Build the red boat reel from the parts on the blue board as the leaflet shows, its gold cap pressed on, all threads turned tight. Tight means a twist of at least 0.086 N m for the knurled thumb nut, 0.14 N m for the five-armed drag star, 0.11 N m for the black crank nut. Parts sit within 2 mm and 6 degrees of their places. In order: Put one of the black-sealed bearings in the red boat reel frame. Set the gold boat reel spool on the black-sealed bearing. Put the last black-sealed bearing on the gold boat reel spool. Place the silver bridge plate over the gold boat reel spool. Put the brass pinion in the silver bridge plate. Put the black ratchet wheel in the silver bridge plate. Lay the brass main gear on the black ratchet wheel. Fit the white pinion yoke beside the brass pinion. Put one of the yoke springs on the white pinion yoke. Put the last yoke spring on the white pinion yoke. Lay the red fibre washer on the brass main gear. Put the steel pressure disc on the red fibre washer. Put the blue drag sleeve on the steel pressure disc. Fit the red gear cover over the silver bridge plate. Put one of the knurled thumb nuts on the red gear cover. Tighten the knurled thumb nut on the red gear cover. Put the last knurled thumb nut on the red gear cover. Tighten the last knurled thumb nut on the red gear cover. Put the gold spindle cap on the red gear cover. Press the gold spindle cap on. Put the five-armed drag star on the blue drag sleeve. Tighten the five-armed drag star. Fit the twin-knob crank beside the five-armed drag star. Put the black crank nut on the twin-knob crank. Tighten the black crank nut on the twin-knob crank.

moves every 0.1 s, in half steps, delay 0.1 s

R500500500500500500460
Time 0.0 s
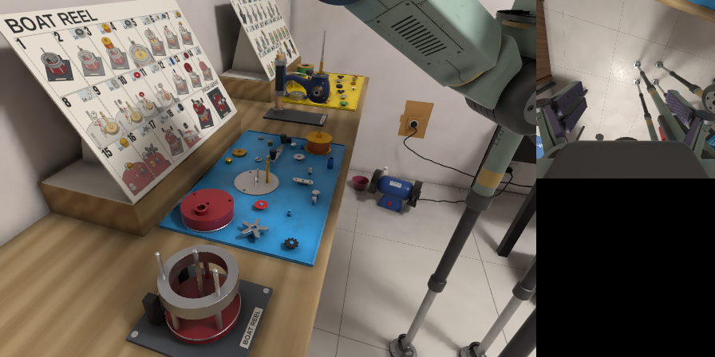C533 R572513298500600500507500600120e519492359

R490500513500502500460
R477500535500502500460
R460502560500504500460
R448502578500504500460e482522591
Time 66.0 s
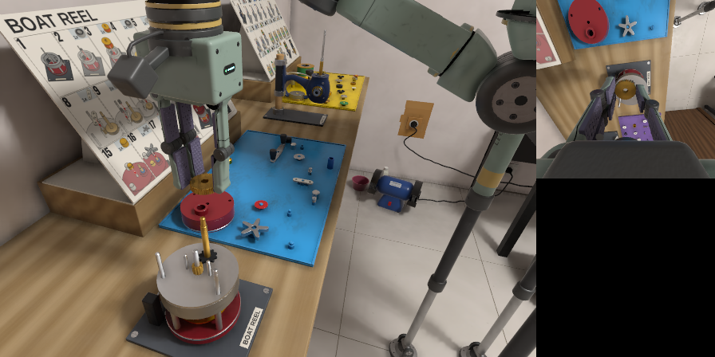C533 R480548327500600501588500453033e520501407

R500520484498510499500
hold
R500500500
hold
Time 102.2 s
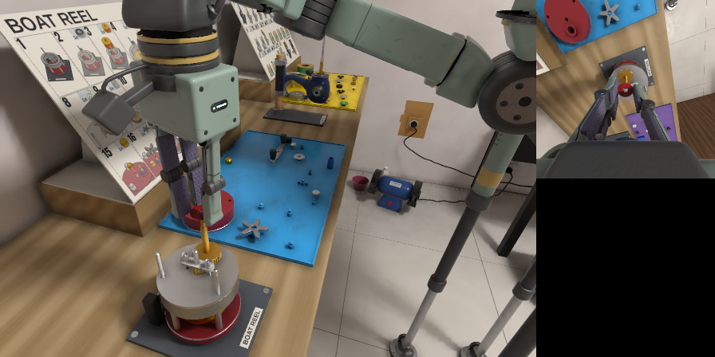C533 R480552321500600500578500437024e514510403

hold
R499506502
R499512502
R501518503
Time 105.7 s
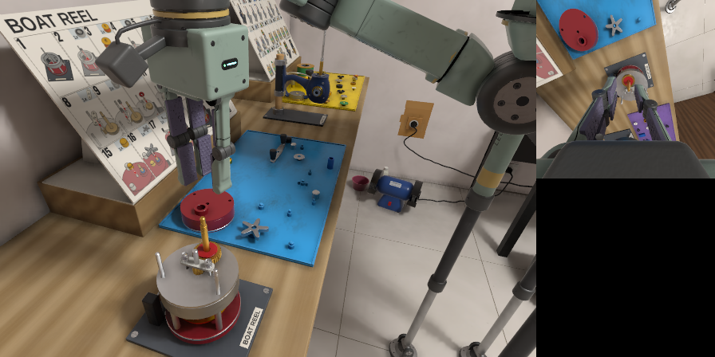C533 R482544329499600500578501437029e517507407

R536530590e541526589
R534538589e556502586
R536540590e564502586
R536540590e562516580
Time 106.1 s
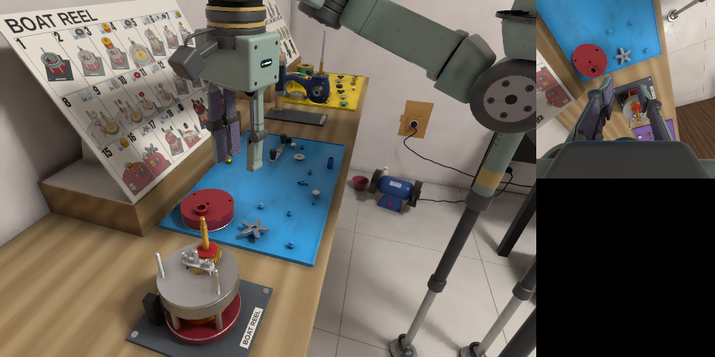C533 R490550348499600500578501437038e527509425

R536542590
R534540589
R535540587
R535540587e586504559
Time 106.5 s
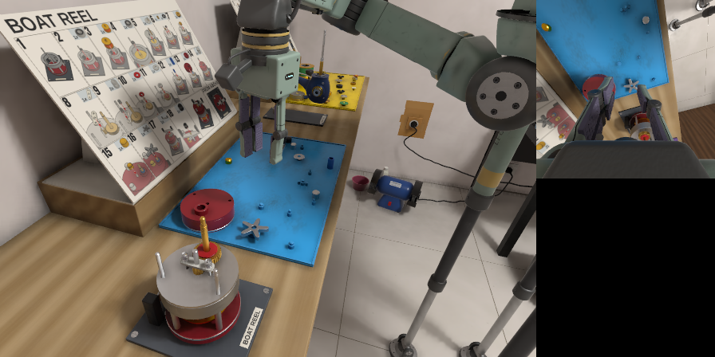C533 R498559368499600500578501437038e541514442

R536540590501502498500e593498554
R537536588
R534540589
R532540588
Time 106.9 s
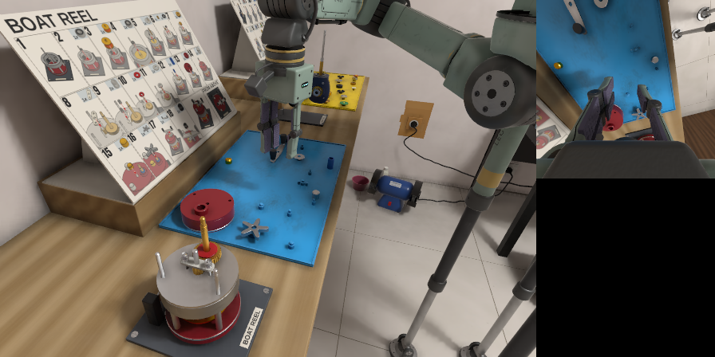C533 R505568387499600500577500436038e561517455

R536540590
R536538586
R534540585
R531542583
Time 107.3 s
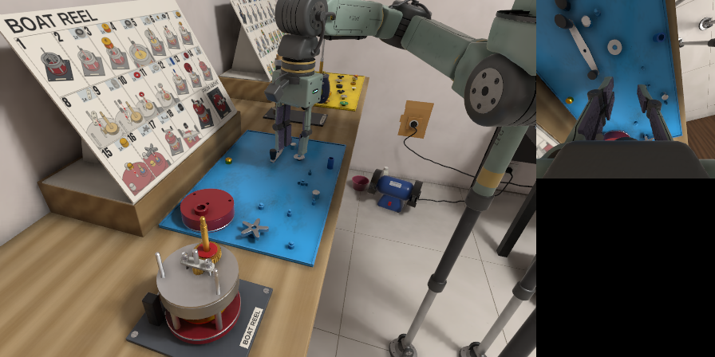C533 R513576406500600500577500436038e580525462

R526538566
R519528543
R509516521
hold
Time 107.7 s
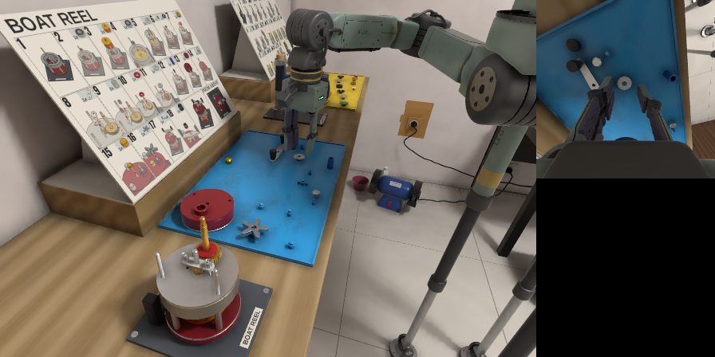C533 R518584418500600500577500436038e595532464

hold
R500500500
hold
R500510500
R500520500
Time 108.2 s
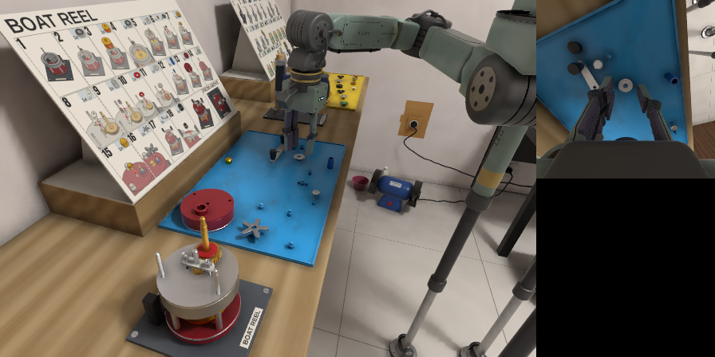C533 R518584419500600500577500436038e596532464

R500522500
R500516500
R500510500
hold
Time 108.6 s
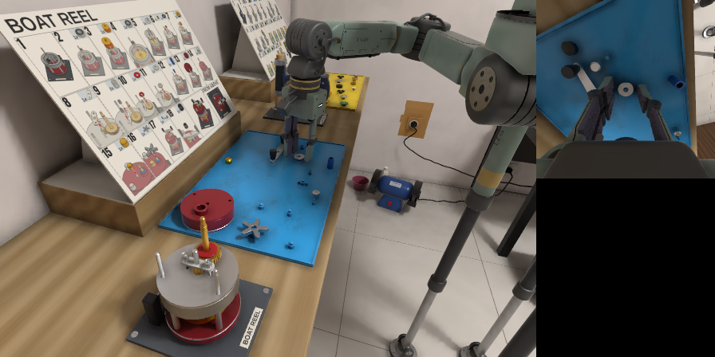C533 R518588419500600500577500436038e596534464

hold
hold
R500500500500500500462
hold
hold
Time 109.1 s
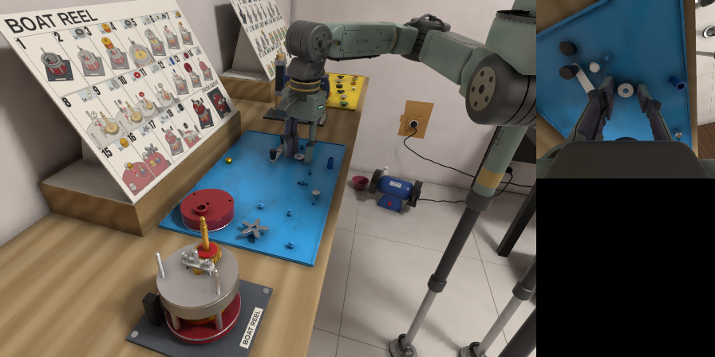C533 R518588419500600500577500436036e596534464

hold
hold
hold
hold
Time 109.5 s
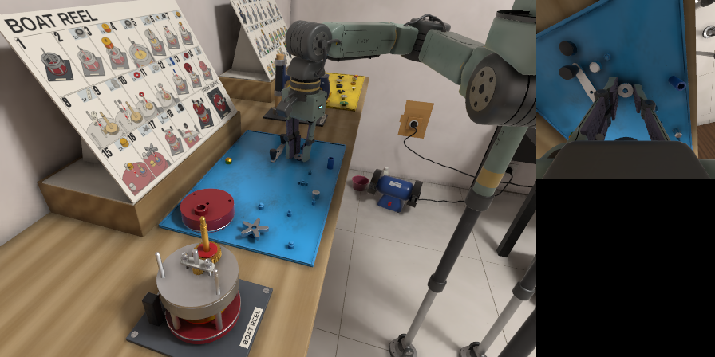C533 R518589419500600500577500436024e596534464

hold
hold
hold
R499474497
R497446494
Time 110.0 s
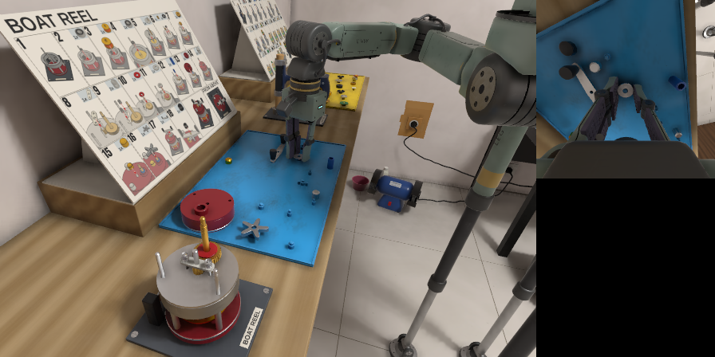C533 R518588419500600500577500436024e596534464

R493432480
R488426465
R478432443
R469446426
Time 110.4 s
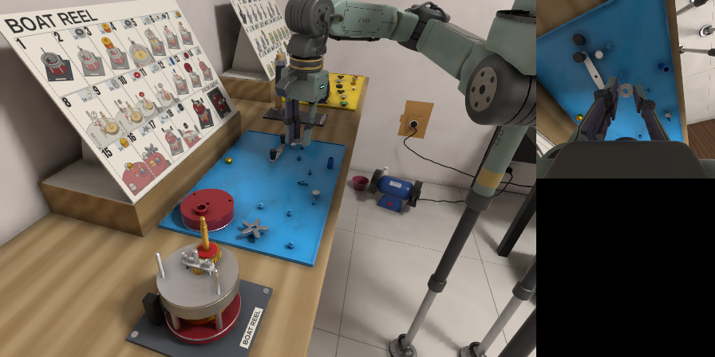C533 R516575414500600500577501436025e591526463

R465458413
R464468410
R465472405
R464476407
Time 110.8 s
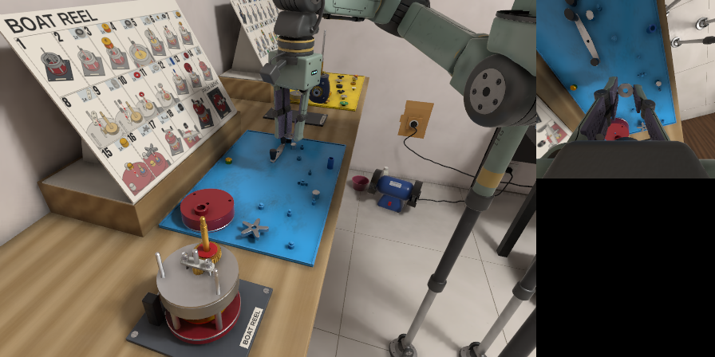C533 R509565397500600501577500436024e573517459

R464476407
R463474409
R464472407e417478445
R464474407e421480440
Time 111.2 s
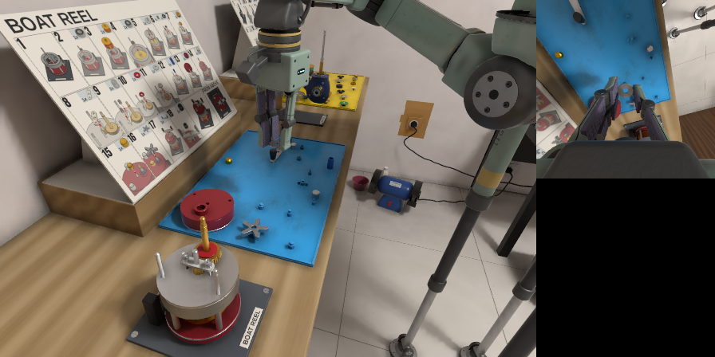C533 R500558374500600501577500436024e549508446

R462474406
R463474409
R464474410499498502500
R464474407
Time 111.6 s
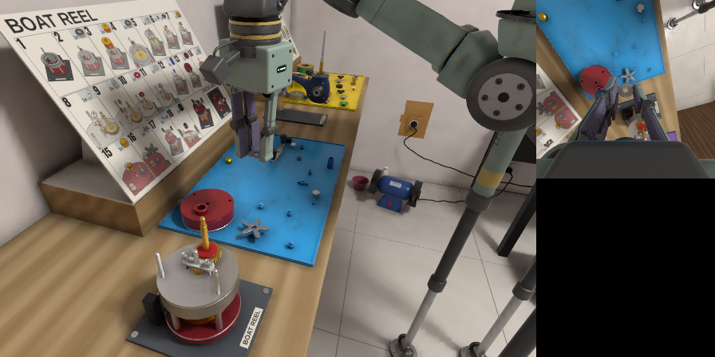C533 R492553354501600501577500437024e534503430

R464474407
R463476409
R464490410
R468510416
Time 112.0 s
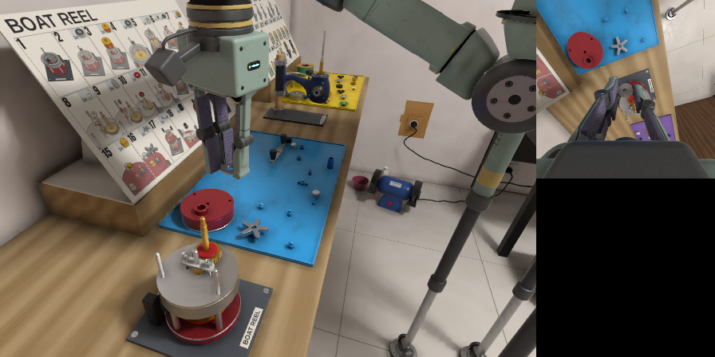C533 R485548336500600501578500437024e525500416

R474526437
R484530463
R494520487
R498508499
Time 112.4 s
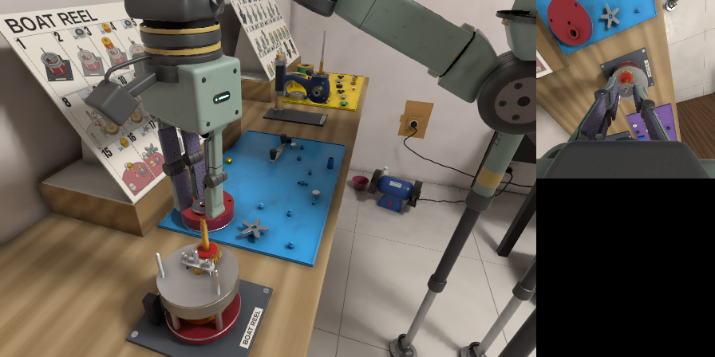C533 R480552322500600500578500437024e518501403

R499502502
hold
hold
R500506500
R500512500
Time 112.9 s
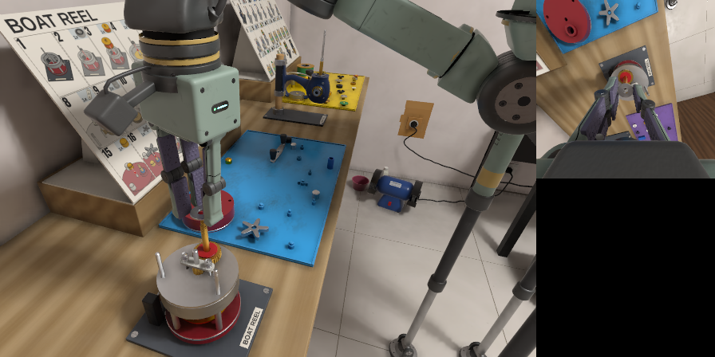C533 R480553322500600500578500437024e518502403

R500516500
R499518502
R500518500
R500516500
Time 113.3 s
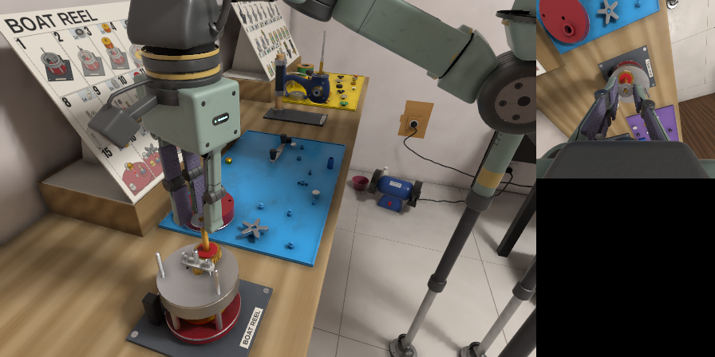C533 R480556322500600500578500437024e517503404

R500510500
hold
hold
hold
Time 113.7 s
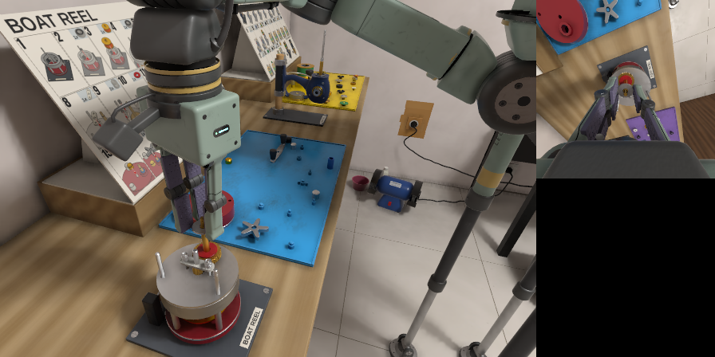C533 R480558322500600500578500437024e517504404

R500514500
R500528500
R500536500
R500532500
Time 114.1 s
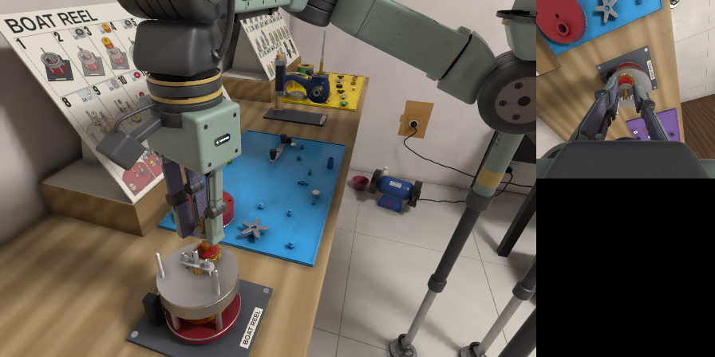C533 R480561322500600500578500437024e517505404

R500524500
R500516500
R500508500
hold
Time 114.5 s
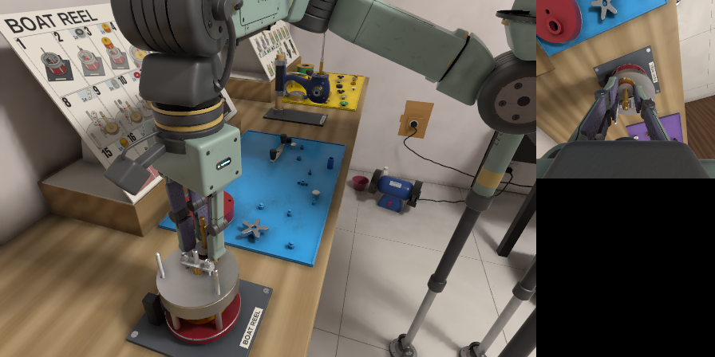C533 R479567322500600500578500437024e516508405

hold
R500502500500500500510
R500502500500500500505
hold
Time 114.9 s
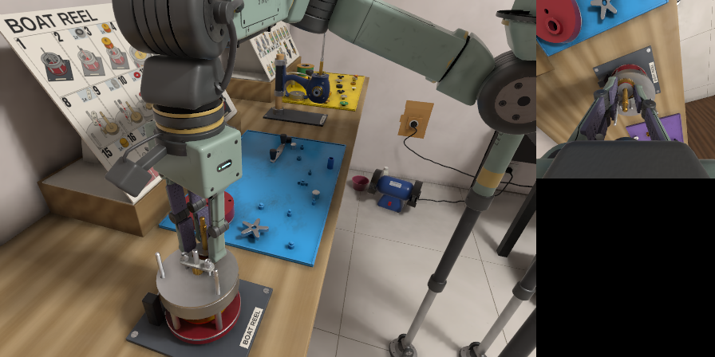C533 R480567322500600500578500437029e516508405

hold
hold
hold
R500470500
R500440500
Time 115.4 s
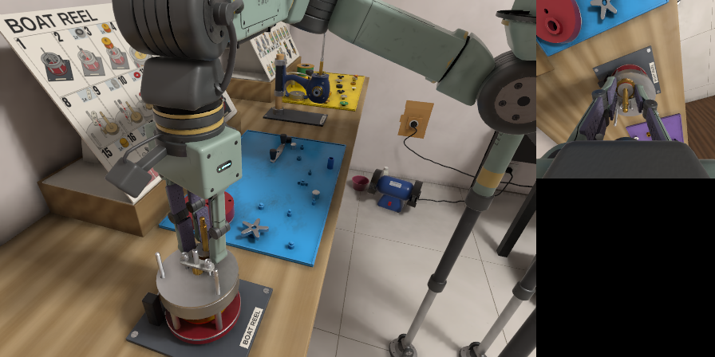C533 R480567322500600500578500437029e516508405

R501418503
R507412508
R520422530
R534444552
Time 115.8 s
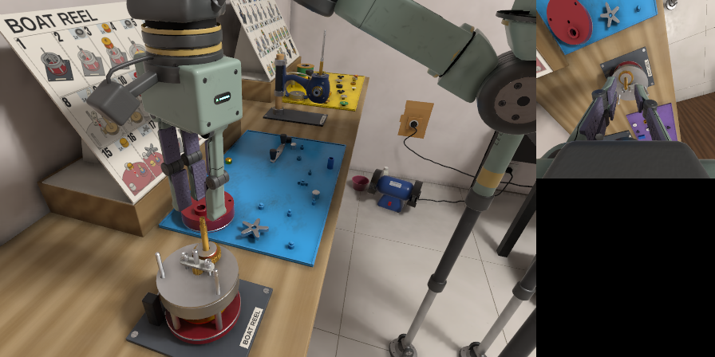C533 R481549323499600500578500437029e519501404

R546482576
R553516584501500498497
R555536588
R558542591
